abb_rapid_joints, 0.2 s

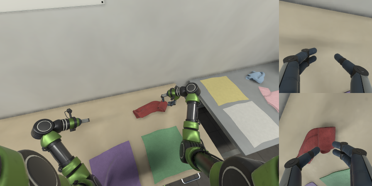R joints 12 17 92 55 -93 111, 597 -204 871, 9 25 -96, -35 -90 -27, 31, tips 0 -23 143, 12 25 145, -12 25 145. L joints 45 -7 125 58 -111 76, 419 371 900, 46 0 -89, 22 -97 12, 45, tips 0 32 146, 12 -31 147, -12 -31 146. Torso joints 599. Base. Head 0 52. Camera 109 0 1598, 62 0 -78, 0 -100 0
T_ROB_R: MoveAbsJ [12.3,16.7,92.3,54.6,-93.4,110.8], vmax, fine, tool0;
T_ROB_R: g_MoveTo 30.8;
T_ROB_R: Set_thumb [0.0,-22.6,143.0];
T_ROB_R: Set_index [11.5,25.3,145.1];
T_ROB_R: Set_middle [-11.5,25.3,145.2];
T_ROB_L: MoveAbsJ [45.0,-7.4,125.3,58.2,-111.2,75.8], vmax, fine, tool0;
T_ROB_L: g_MoveTo 45.4;
T_ROB_L: Set_thumb [0.0,31.8,145.7];
T_ROB_L: Set_index [11.5,-30.7,147.0];
T_ROB_L: Set_middle [-11.5,-30.7,146.5];
Set_torso [599.1];
Set_base [0.0,0.0,0.0];
Set_head [0.0,51.6];

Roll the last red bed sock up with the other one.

T_ROB_R: MoveAbsJ [18.9,14.9,86.5,67.5,-92.0,101.7], vmax, fine, tool0;
T_ROB_R: g_MoveTo 38.1;
T_ROB_R: Set_thumb [0.0,-27.9,145.6];
T_ROB_R: Set_index [11.5,28.0,146.4];
T_ROB_R: Set_middle [-11.5,28.0,146.5];
T_ROB_L: MoveAbsJ [45.0,-7.4,125.2,58.1,-111.2,75.8], vmax, fine, tool0;
T_ROB_L: g_MoveTo 45.1;
T_ROB_L: Set_thumb [0.0,31.4,145.7];
T_ROB_L: Set_index [11.5,-30.0,146.9];
T_ROB_L: Set_middle [-11.5,-30.3,146.4];
Set_base [0.0,0.1,0.0];
Set_head [0.2,51.6];
